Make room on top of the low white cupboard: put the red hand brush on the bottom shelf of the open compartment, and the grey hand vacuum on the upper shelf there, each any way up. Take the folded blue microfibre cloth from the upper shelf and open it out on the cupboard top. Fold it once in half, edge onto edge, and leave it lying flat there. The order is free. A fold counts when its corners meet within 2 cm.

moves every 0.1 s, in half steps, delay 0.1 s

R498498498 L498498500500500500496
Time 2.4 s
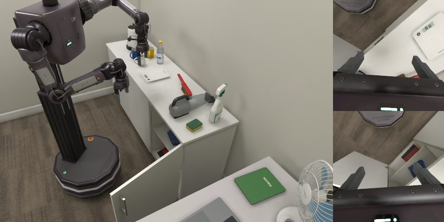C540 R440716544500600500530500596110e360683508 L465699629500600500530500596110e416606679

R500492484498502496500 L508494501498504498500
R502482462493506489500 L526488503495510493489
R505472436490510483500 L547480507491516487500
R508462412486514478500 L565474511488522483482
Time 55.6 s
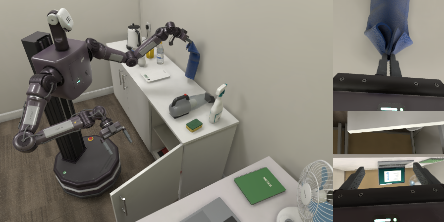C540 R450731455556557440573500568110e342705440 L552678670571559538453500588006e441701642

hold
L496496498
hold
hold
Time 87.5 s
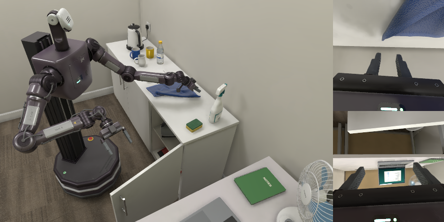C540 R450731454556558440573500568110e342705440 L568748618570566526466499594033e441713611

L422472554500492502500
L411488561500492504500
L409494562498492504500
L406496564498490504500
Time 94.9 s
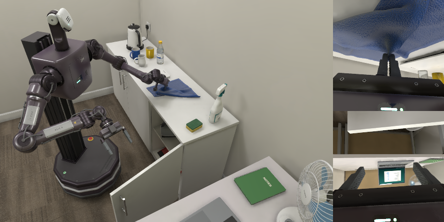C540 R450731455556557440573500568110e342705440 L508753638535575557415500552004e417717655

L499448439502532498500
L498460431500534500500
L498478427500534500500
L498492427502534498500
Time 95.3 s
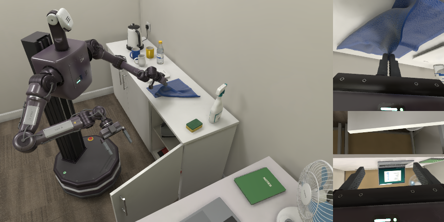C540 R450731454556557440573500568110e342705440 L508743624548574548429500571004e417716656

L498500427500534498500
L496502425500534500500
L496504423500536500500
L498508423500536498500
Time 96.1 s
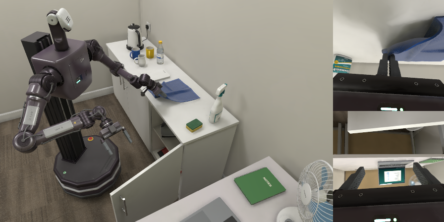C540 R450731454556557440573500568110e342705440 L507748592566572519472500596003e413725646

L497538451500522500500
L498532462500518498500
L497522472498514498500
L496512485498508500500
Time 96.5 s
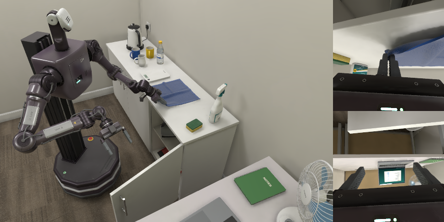C540 R450731454556558440573500568110e342705440 L507756581569572508489500599003e408731640

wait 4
L500498502500500500530
hold
hold
hold
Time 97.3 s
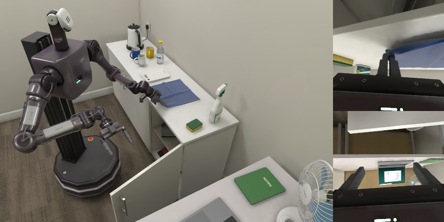C540 R450731454556557440573500568110e342705440 L507757581569572507490500599003e407732639

hold
hold
hold
hold
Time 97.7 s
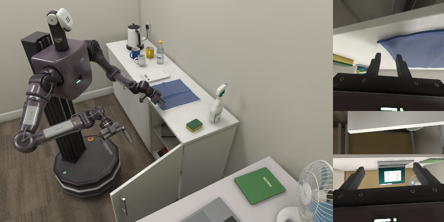C540 R450731454556557440573500568110e342705440 L507757581569572507490500599033e407732639

L498492500
L499462494
L499436488
L499450490
hold
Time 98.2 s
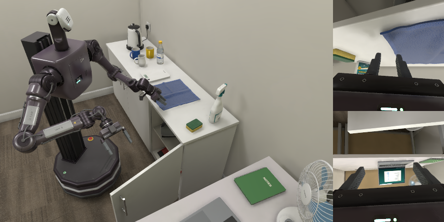C540 R450731454556557440573500568110e342705440 L507749579569572507490500599033e410731639

hold
hold
L485502525500496500500
L472504549500492500500
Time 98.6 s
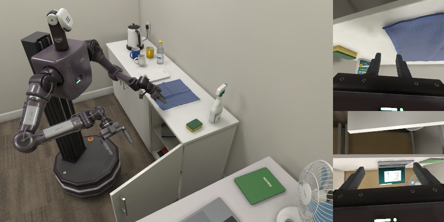C540 R450731454556557440573500568110e342705440 L507747579569572507490500599033e411730639

L460508574500490500500
L450512591500486502500
L445512599500484502500
L447512599500486500500
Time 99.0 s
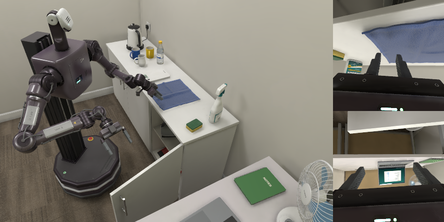C540 R450731454556557440573500568110e342705440 L498749593568573512482500598033e401729649

L447512597500486500500
L447512597500484502500
L447512597500484502500
L447512597500484502500
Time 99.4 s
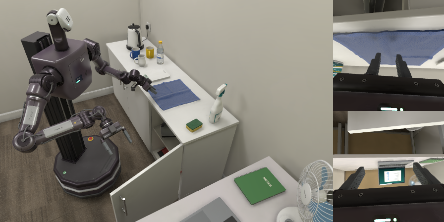C540 R450731454556557440573500568110e342705440 L485752618565573520470500595033e374728654

L447512597500484500500
L447512595500484500500
L455510582502488502500
L467506561502490502500
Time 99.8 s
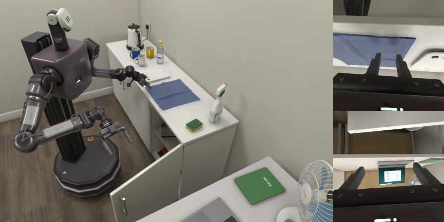C540 R450731454556557440573500568110e342705440 L474755638562574527459500591033e352731636

L482504532
L495502511
hold
hold
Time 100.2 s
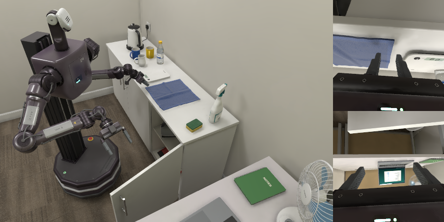C540 R450731454556557440573500568110e342705440 L471756644560574529457500590033e349732632

L500512500
L500526502
L500534502
L500530500500500500487
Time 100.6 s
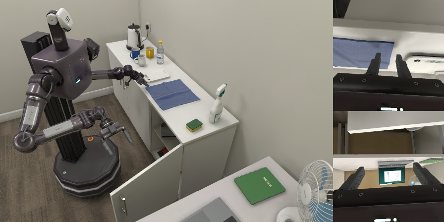C540 R450731454556557440573500568110e342705440 L471759644560574529456500590033e349731632

L503518494
L506506487500500498475
L506500483
L506500485
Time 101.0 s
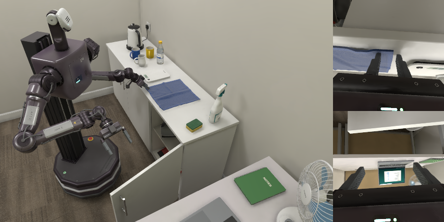C540 R450731454556557440573500568110e342705440 L472763643561574530456500590033e350731634

L503500492
hold
hold
L498500500498500502495
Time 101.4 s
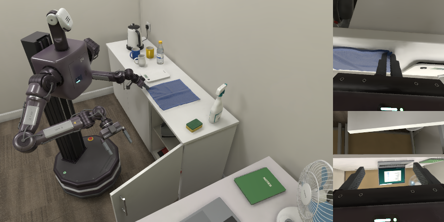C540 R450731454556557440573500568110e342705440 L473763640561574530456500590007e352731637

hold
L500498502500500500500
L502486502
L504474502
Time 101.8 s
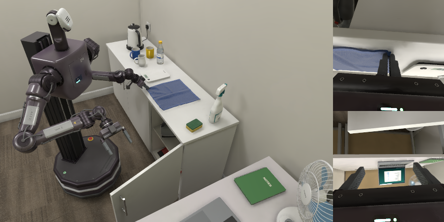C540 R450731454556557440573500568110e342705440 L473763640560574529456500590004e352731637

L504466504
L504468504
L502482502
L500494502
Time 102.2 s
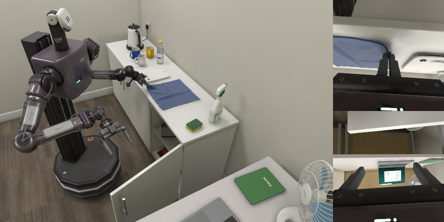C540 R450731454556557440573500568110e342705440 L474756641560574529456500590004e354732637

hold
hold
L508478505
L519456512500500498500
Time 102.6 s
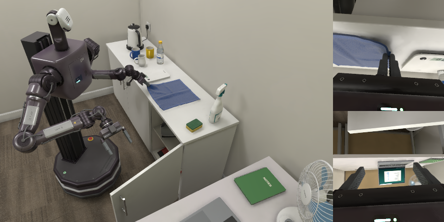C540 R450731454556557440573500568110e342705440 L475754641560574529456500590004e355732637

L534438520
L546426525500500496500
L555430532
L564440539502500496500
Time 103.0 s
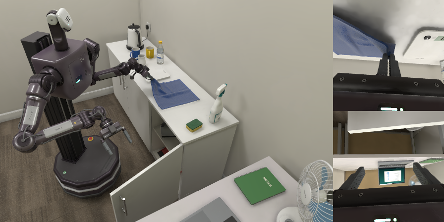C540 R450731454556557440573500568110e342705440 L483742646562573529457500590004e365737632

L572450542502500496500
L576460545502500496500
L579478547503500494500
L579496547
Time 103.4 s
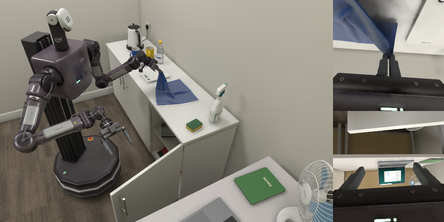C540 R450731454556557440573500568110e342705440 L500732655563571531456500590003e386740628

L578516545503500494500
L576530543
L570540540502500496500
L562546537500500496500
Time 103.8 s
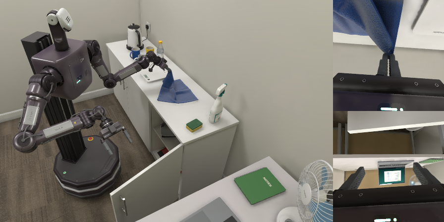C540 R450731454556557440573500568110e342705440 L519738666565569532456500590003e404737626

L551550532500500496500
L544550525502500496500
L536550522502500496500
L530548517
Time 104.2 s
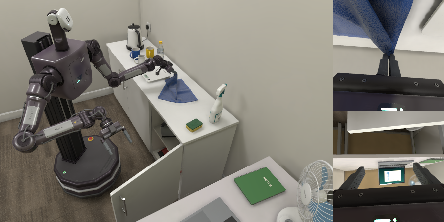C540 R450731455556557440573500568110e342705440 L530749672567567532456500590003e411735626

L523542515
L515530510
L508514505
hold
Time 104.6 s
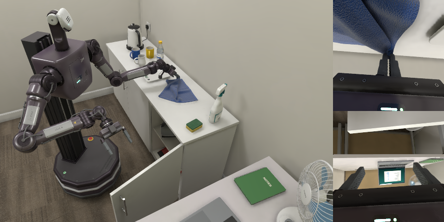C540 R450731455556557440573500568110e342705440 L534756674567567532456500590003e413733626

hold
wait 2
L498500500
L498500500500496498500
L498500502500488498500
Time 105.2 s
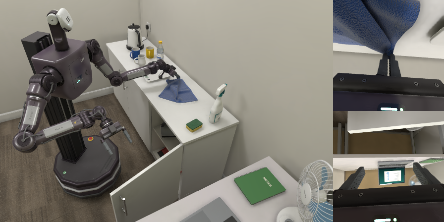C540 R450731455556557440573500568110e342705440 L534756674567567532456500590003e413733626

L500498502500478500500
L500498502500470500500
L500500502500466500500
L498502504500464500500
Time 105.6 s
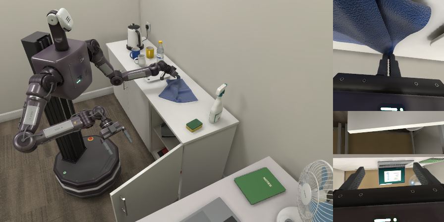C540 R450731454556557440573500568110e342705440 L534756675560567544441501580003e416731629

L498500504500464500500
L498500504500464500500
L498500502500464500500
L498500502500466502500
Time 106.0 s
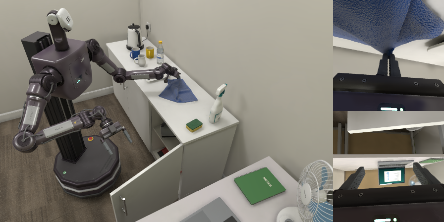C540 R450731455556557440573500568110e342705440 L535757675546567558421501562003e425726629

L496500502500466500500
L496500502500464500500
L496500500500468500500
L496496500500474500500
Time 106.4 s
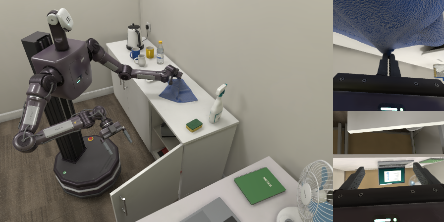C540 R450731455556557440573500568110e342705440 L534758676531567567409501542003e434719626

L496498500500484500500
hold
hold
hold
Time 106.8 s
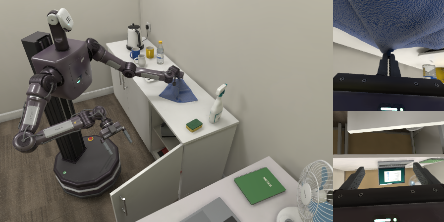C540 R450731455556557440573500568110e342705440 L534757676522567571404501530003e440712623

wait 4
L496496498
hold
hold
hold
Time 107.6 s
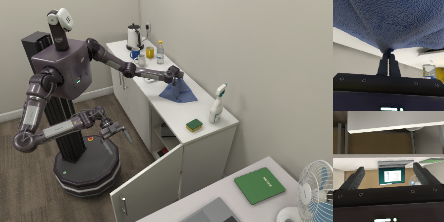C540 R450731454556557440573500568110e342705440 L534757675522567571405500530003e440713623

L498498502500498500531
hold
L498498500500500500500
hold
L496498500
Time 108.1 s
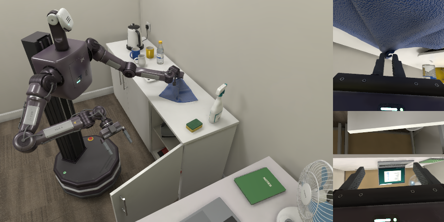C540 R450731454556557440573500568110e342705440 L534757676522567571404500529031e441712623

hold
L493486493500502500500
L488466485500508500500
L484450478500510500500
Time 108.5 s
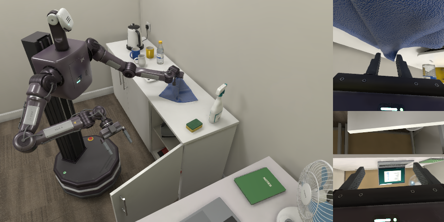C540 R450731455556557440573500568110e342705440 L533756674523567571405500531034e439714624

L485446476500510500500
L488458483500508500500e490506517
L493480493500504500500
hold
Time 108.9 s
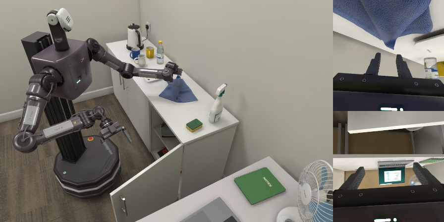C540 R450731454556557440573500568110e342705440 L531746670528567569407500538034e436717627

hold
hold
hold
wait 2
L498496502
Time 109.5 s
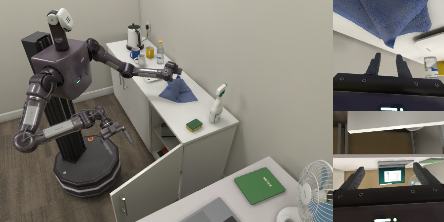C540 R450731454556557440573500568110e342705440 L531746670528567569407500537034e436716627

hold
hold
hold
L486500484500508500500
L475500467498516502500
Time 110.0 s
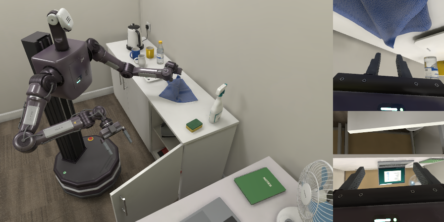C540 R450731454556557440573500568110e342705440 L531746670529567568408500538034e435718628

L463500452498524502500
L456500441498530502500
L453504432496532504500e439530546
L452504428496532504500e442512566
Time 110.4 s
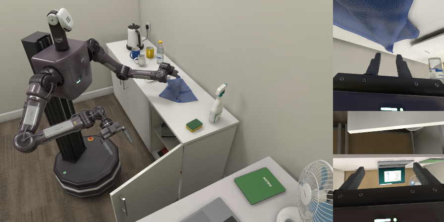C540 R450731454556557440573500568110e342705440 L523746658541569560417500556034e422725635

L448506426498526504500e454496571
L448510420498518502500e476476572
L450514420498506502500e508452573
L452520422498496502500e529434564
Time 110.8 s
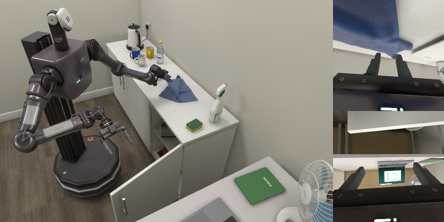C540 R450731455556557440573500568110e342705440 L513748643549570551428500569034e416723648

L452522426498484502500e542432539
L452526428500474500500e551446508
L458522439500472498500e550466485
L467516452500476498500
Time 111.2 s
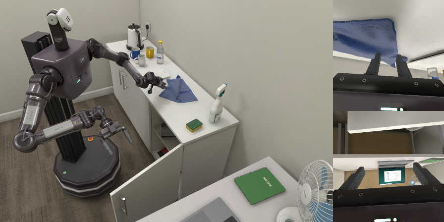C540 R450731455556557440573500568110e342705440 L503753626543571555421500562034e425709657

L479508472500486500500
L491502491500494500500
hold
hold
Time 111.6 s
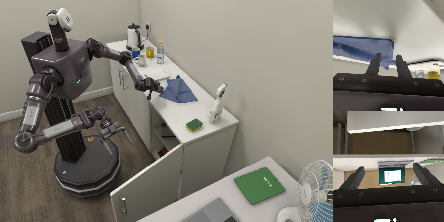C540 R450731454556558440573500568110e342705440 L498756620537570561415500552034e430706654

hold
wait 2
L500500500
hold
hold
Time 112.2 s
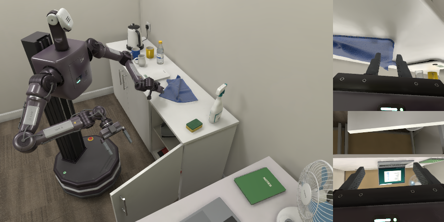C540 R450731454556557440573500568110e342705440 L498756620537571561414500552034e430706654

L498512500
L498526502
L498532502
L500528500500500500486
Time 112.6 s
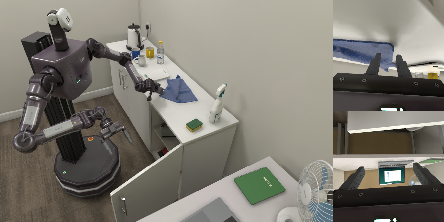C540 R450731454556557440573500568110e342705440 L498759620537571561414500552034e429708653

L505516494
L511504491500500500474
L513500489
L513500493
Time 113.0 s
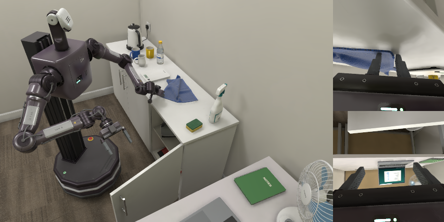C540 R450731454556557440573500568110e342705440 L500763618537571561414500552016e429711649

L509500495
hold
hold
L498500502500500500495
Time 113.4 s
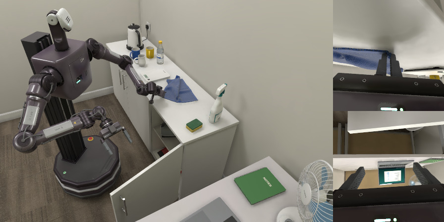C540 R450731454556557440573500568110e342705440 L502763617536570561414500552007e430712648

hold
hold
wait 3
L498498502
L500486500
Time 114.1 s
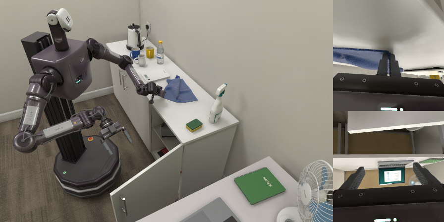C540 R450731454556557440573500568110e342705440 L502763617536570561414500552004e430712648

L502474500
L504468500
L504468500
L502478500
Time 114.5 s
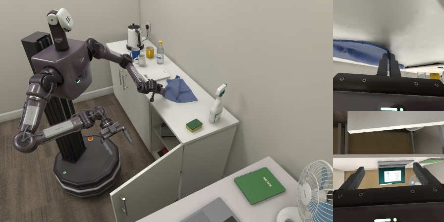C540 R450731454556557440573500568110e342705440 L503757617536571561414500552004e431709649

hold
hold
hold
L512482497500504498500
L531464493500508498500
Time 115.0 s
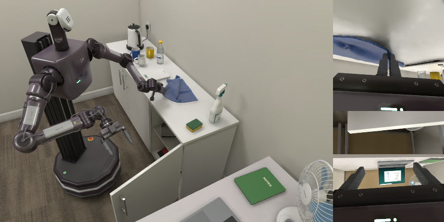C540 R450731454556557440573500568110e342705440 L503756617536571561414500552004e432708650

L553452490500510500500
L570450488502512500500
L584462485502516498500
L592480484502518496500
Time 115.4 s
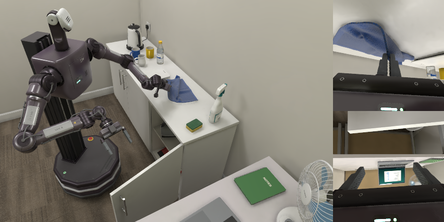C540 R450731454556557440573500568110e342705440 L517746615542570558419500559004e435710642

L595494482502518496500
L593500482500518496500
L588506484500518498500
L582512487502518498500
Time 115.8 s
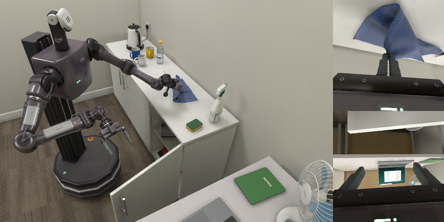C540 R450731454556558440573500568110e342705440 L536745612549569554426500567004e438714630

L572522488502516496500
L562530487500514496500
L554532488500512498500
L547534491500510498500
